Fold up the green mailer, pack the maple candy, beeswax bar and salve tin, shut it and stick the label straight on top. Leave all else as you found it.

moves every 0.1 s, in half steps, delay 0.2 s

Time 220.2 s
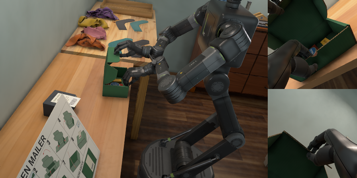C532 R495645563416553495448416486005t516538624i523559626m505558626r488553622l473555609e573638645 L514685557469595501595531496002t516462623i518444625m505445625r487447622l472446610e559638477

R497538499497506475500t499478499i499521498m499518498r500516499l500516501 Li502498501l501494499
R496534500498506477500t499483500i498523497m498521497r500516500l499518501 Ll500499500
R493532498497506482500t500491501i497519498m499515498r500512500l500515499 Li502500500
R494526500496506484500t500497501i499505501m499509499r500508500
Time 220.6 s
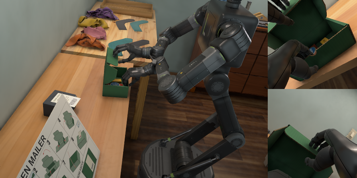C532 R496652563424565495436424490042t515520624i523576624m504577625r488571621l472570610e573639643 L515685558469595501595531496013t515467624i519439625m505439625r488439621l473436609e559638477

R496518500496504489500i500495502m500503500r500502500
R501508502496504489500i501491502
R515488501499504481500i501490502m500497501
R526466501502504471500i500489501m500492502r500499500 L500494500
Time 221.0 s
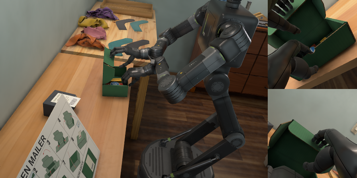C532 R496656562430571496429430494067t515511625i520592624m503593623r488585621l472585609e573640641 L514685557469595501595531496013t515467624i521439625m504439625r488439622l473436609e559638477

R519446499503502463500i500489501m501491502e462468495 L503470501500498500500
R501434497504500458500i500491500e446456488 L503446501501496502500
R483424496503500456500e435444475 L501436504500496504500
R472420493503500452500e431438464 L503442501500498504500
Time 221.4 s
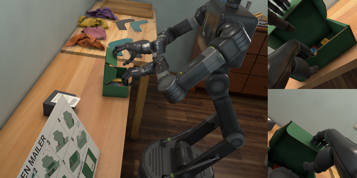C532 R500651563442582497419442496059t515511625i521583626m504586625r488584622l472585609e570637641 L515683558469595501595531497013t515467624i521439625m504439625r488439622l473436609e558638477

R457420493504500447500i500502500e427428453 L506450500500500504500
R448430492504500447500i500504500e430426445 L507462491500506504500
R446462492501500452500i500505500 L517472466500522506500
R445496497501500457500 L527478436500542506500e519454380
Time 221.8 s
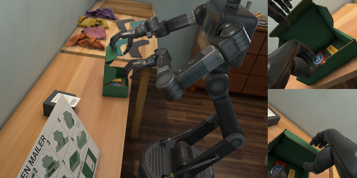C532 R495636562472596499404472495055t515511625i521578626m504583625r488584622l472585609e556625634 L515672558466594501594534498013t515467624i521439625m504439625r488439622l473436609e556635478

R448518498502500459500 L540482406503558507500e543424330
R450518497501500463500 L543484388503562507500e571400313
R470512499501500478500 L539486381504554505500e593396331
L528482387502538499500e594398369
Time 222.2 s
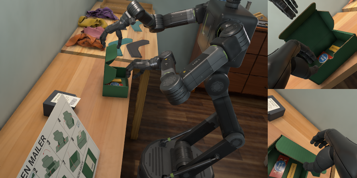C532 R485633561504600500400504495057t515511625i521582626m504583625r488584622l472585609e547614624 L519667548463592510589538475013t515467624i521439625m504439625r488439622l473436609e559626457

R501500504500500500500 L506484402494522489500e568406413
L486482411485508478500
L466484425479502467500
L458484433477500462500
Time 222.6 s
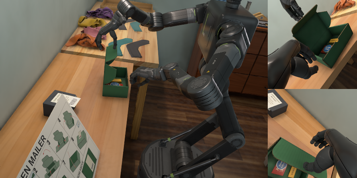C532 R481635560514599501401514494057t515511625i521583626m504583625r488584622l472585609e545611620 L525664525468593519579538451013t515467624i521439625m504439625r488439622l473436609e576607430

L461484446480500465500
L479490472487498477500
L497496493
hold
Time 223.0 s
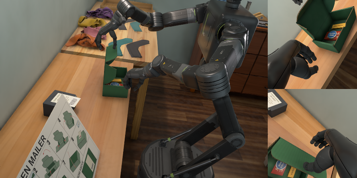C532 R481635561514599501401514495057t515511625i521583626m504583625r488584622l472585609e545611620 L518662510490599506584512447013t515467624i521439625m504439625r488439622l473436609e576592426

hold
hold
hold
R501498504 L501498504
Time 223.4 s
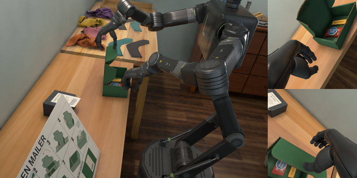C532 R481635561514599501401514495057t515511625i521583626m504583625r488584622l472585609e545611620 L517661509494600504585507448013t515467624i521439625m504439625r488439622l473436609e574591427

R502498506 L502498506
hold
hold
hold
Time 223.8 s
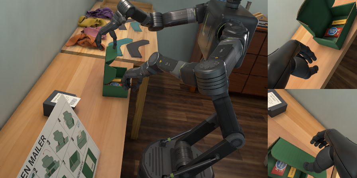C532 R481635561514599501401514495057t515511625i521583626m504583625r488584622l472585609e545611620 L517662509494600504585507448013t515467624i521439625m504439625r488439622l473436609e574591427

R507516502500500489500
R513532501502500476500
R516540503501500470500
R514536503502500471500
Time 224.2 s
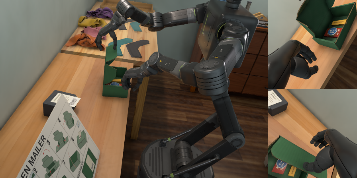C532 R482637561519598501402519495057t515511625i521583626m504583625r488584622l472585609e545612620 L517662510494600504585507448013t515467624i521439625m504439625r488439622l473436609e574591427

R510540503502500471500
R510544503501500470500
R510546503500500477500
R514544503
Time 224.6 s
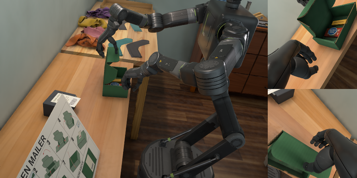C532 R485646561539592503408539495058t515510625i521583626m504583625r488584622l472585609e545611615 L517662509494600504585507448013t515467624i521439625m504439625r488439622l473436609e574591427

R527532505500500513500
R543518505500500534500t500503500
R549512505497500544500
R549514505497500544500
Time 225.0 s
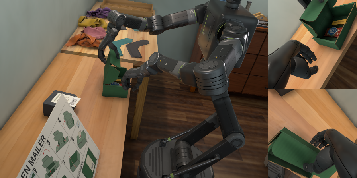C532 R488653561541591503409541495059t515509624i521583626m504583625r488584622l472585609e546614613 L517662509494600504585507448013t515467624i521439625m504439625r488439622l473436609e574591427

R542518504496500542500t500503500e541546559
R540522504498500541500t500503500
R538524505498500541500r500498500l500499500
R537528503498500541500t501506500i500497500m500498500r500495500l500496500
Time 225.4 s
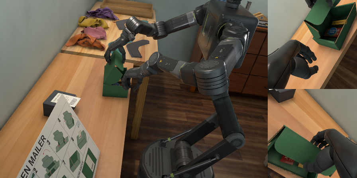C532 R496656562512599501401512495059t515510624i521584625m504584625r488584622l472585609e554626626 L517662510494600504585507448013t515467624i521439625m504439625r488439622l473436609e574591427

R537532503496500540500t501507500i500495500m500497500
R537536503498500539500r500499500
R533536503498500539500t500507500i500494500r500499500
R530538501498498539500t499503500i500497500m500499500
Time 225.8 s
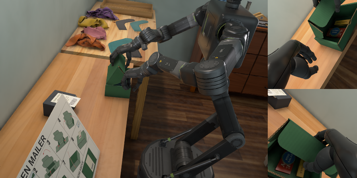C532 R501661562484599499401484495057t515512624i521584625m504584625r488582622l472581609e563634635 L517662509494600504585507448013t515467624i521439625m504439625r488439622l473436609e574591427

R524534502497498533500t499500500
R520528501496500525500t499498500i500498500
R516530503496500518500t500498500i500499500
R511528502497500520500t500499500
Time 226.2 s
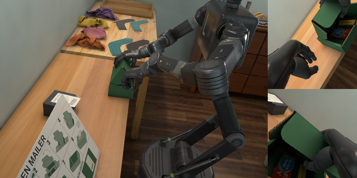C532 R504666563459591499409459494054t515514624i521583625m504583625r488582622l472582609e573641639 L518661509494600504585507448013t515467624i521439625m504439625r488439622l473436609e574591427

R510524503497500520500i500499500m500501500e524512506
R510524503498500518500
R510516503498500501500
R508510504499500479500t500504500i500496500m500499500
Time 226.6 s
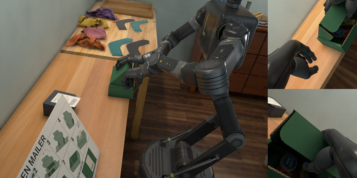C532 R506670562449586498414449495059t515511624i521584625m504584625r488582622l472581609e578644640 L518661509494600504585507448013t515467624i521439625m504439625r488439622l473436609e574591427

R506504504500500466500t500506500i499493500m500496500r500499500
R508506504501500461500t500511500i499489500m500494500
R508510504502500459500t500515499i499485500m500491500
R510516503500500455500t500517498i500481499m500489499
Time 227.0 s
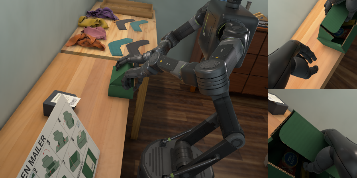C532 R507670563457590498410457494063t515511624i521589625m504588625r488586622l472582609e577644640 L518661509494600504585507448013t515467624i521439625m504439625r488439622l473436609e574591427

R508520504501500452500i500483500l500499501e467480487
R508522504503500452500t499509499i500487500m500492500
R506520504504500458500t499501500i500494500m500496500
R506526504503500463500t499497500i500497500m500498500r500499500
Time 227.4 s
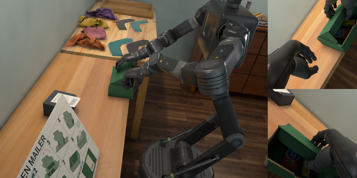C532 R509671562481598499402481494049t515520624i521583625m504584625r488583622l472581609e572641638 L518661509494600504585507448013t515467624i521439625m504439625r488439622l473436609e574591427

R506536504503500467500t500498500m500497501l500501500
R506544504502500471500t500501500i500496501
R506544504502500476500
R504544505502500478500t500510500i500493501r500499500l500501500
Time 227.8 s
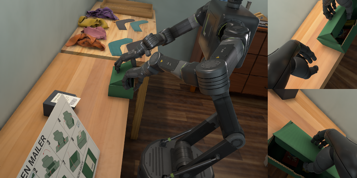C532 R509670562495600499400495494062t515509624i521586625m504587623r488582622l472581610e568638636 L518661510494600504585507448013t515467624i521439625m504439625r488439622l473436609e574591427

Rr500499500
Rt500515500m501492501l500501500 L494500502
R508538505t500516499i500490500l500501500
Rt500517499i500489500
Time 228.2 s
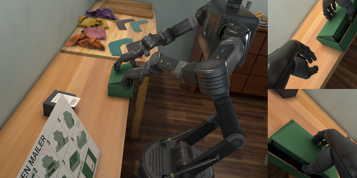C532 R509671562497600499400497495069t516505624i520589625m503590624r488583622l472582610e567638635 L518661510494600504585507448013t515467624i521439625m504439625r488439622l473436609e574591427

Rt500518499i500488500m501491501
R508526505t500519499i500487500m501490501l500501500
R508506505t500520499i500486500
R505488509501498480500
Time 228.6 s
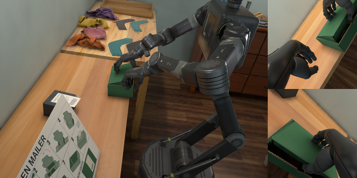C532 R509671562496600499400496495069t516507624i520590625m503590623r488584622l472583610e567638635 L518661510494600504585507448013t515467624i521439625m504439625r488439622l473436609e574591427

R502472512501496485500t500521499i500485500m501489501r500498500
R501464525502488493500t500520498m500490500r500498500
R505458547500474500500t500518497i500488499m500492499r500497500e503470561
R508458572498460507500i500489499m500493499e524460598
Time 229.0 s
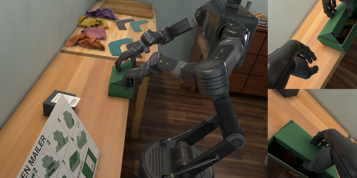C532 R510667563502600500400502492052t517517624i521582625m504584625r488581622l472584610e566637636 L517662509494600504585507448013t515467624i521439625m504439625r488439622l473436609e574591427

R510460596496448512500t499506499i500492499m500494500l500501500
R510464590495452515500t498501501i500494500r500499500
R508478555496470508500t498498501
Ri500497500l500501500
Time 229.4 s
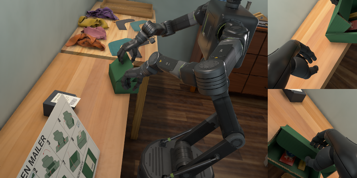C532 R510660578496600499406496465035t517526623i521576625m504576624r488579622l472585610e570630652 L517661510494600504585507448013t515467624i521439625m504439625r488439622l473436609e574591427

R502498499500498500500m500499500
Rt500501500i500499500
Rt500501500l500501500
Rt500499500
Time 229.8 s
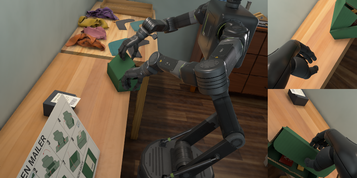C532 R511658582494600497410493457037t515522624i521574625m504574625r488578622l472586610e575626661 L517661510494600504585507448013t515467624i521439625m504439625r488439622l473436609e574591427

R497500497500504500500
R495500491500508500500l500501500
R490500485500510500500
R489498483500512500500
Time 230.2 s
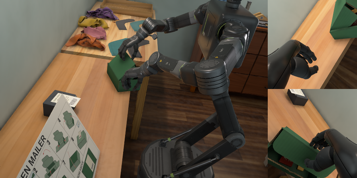C532 R511658581494600497409493459039t515520624i521574625m504574625r488578622l472587610e575626661 L518661510494600504585507448013t515467624i521439625m504439625r488439622l473436609e574591427

R486498480500514500500l500501500
R486500480500518500500
R485500478500518500500
R485500478501518502500l500501499
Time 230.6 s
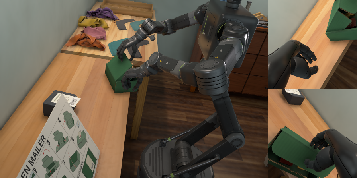C532 R508658578494600498406494467040t515519624i521574625m504574625r488578622l472589609e572628656 L517661510494600504585507448013t515467624i521439625m504439625r488439622l473436609e574591427

R483500478501518502500
R485500476498518501500
R485500478498518501500l500503499
R485498478500518500500
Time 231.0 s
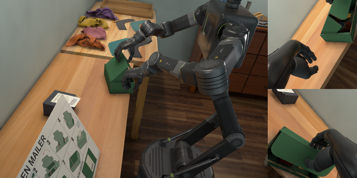C532 R505658573493600499402493479040t515519624i521574625m504574625r488578622l473587610e568630648 L517661510494600504585507448013t515467624i521439625m504439625r488439622l473436609e574591427

R486498480500516500500
R489498481500514500500
R490498485501512502500
R491498488501512502500
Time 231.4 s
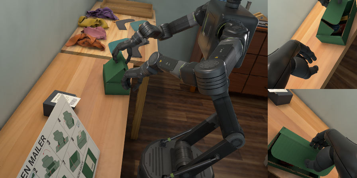C532 R502658568494600499401494491040t515519624i521574625m504574625r488578622l473589609e564632640 L517661510494600504585507448013t515467624i521439625m504439625r488439622l473436609e574591427

R495498493
hold
R501500502
hold
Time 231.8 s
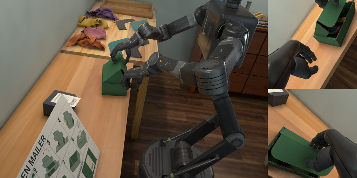C532 R500658566493600500400493497040t515519624i521574625m504574625r488578622l473589609e562633636 L517662509494600504585507448013t515467624i521439625m504439625r488439622l473436609e574591427

hold
R506504504500500506500t501503500
R510510505498500511500t501508499i500497499m500498500r500499500
R517516504498500518500
R518520504498500522500i500497500e529518521
R520522503496500525500r500499500e532520522
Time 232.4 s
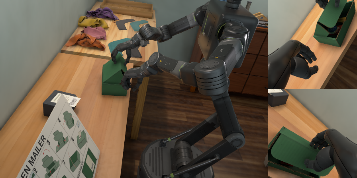C532 R501658566489599500401489497039t515520624i521573625m504574625r488578622l473589609e564634637 L517662509494600504585507448013t515467624i521439625m504439625r488439622l473436609e574591427

R518522504496500525500e533520520
R511516502m500497500
Ri500498499r500499500
R501502502
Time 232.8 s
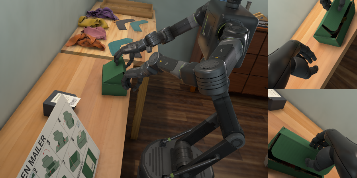C532 R503662566474596498404474498036t515522624i521572625m504574625r488577622l473589609e570637641 L518662510494600504585507448013t515467624i521439625m504439625r488439622l473436609e574591427

Rm500497499
Rt500505499i500498500r500499500
hold
hold
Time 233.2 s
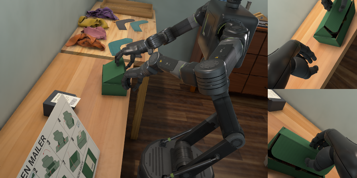C532 R504663567471596498404471498035t515522624i521571624m504573625r488576622l473589609e571638641 L518661510494600504585507448013t515467624i521439625m504439625r488439622l473436609e574591427

Rr500499500
R503502501499500503500
R503502501500500504500
R505504502500500504500r500499500
R503504503500500504500
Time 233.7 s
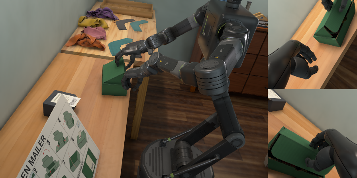C532 R504663566471596498404471498035t515523624i521571625m504573625r488575622l473589609e571638641 L518661510494600504585507448013t515467624i521439625m504439625r488439622l473436609e574591427

R503504503
Rr500499500
hold
hold
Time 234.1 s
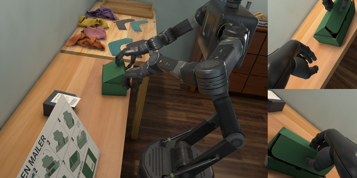C532 R504664567468595497405468498034t515523624i521571625m504573625r488574622l473589609e572639642 L518661510494600504585507448013t515467624i521439625m504439625r488439622l473436609e574591427

Rr500499500 L511506513510498515500
L521512522518496532500e541548485
L533518530524494540500
L531516538522490543500
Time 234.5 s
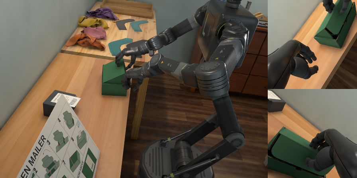C532 R504664567468595497405468498034t515523624i521571625m504573625r488574622l473589609e572639642 L518662510491599506585511448013t515467624i521439625m504439625r488439622l473436609e575592427

Rr500499500 L528516545522488541500
L523518556521484539500
L519520563518480538500
Rr500499500 L515520574515472535500e488616571
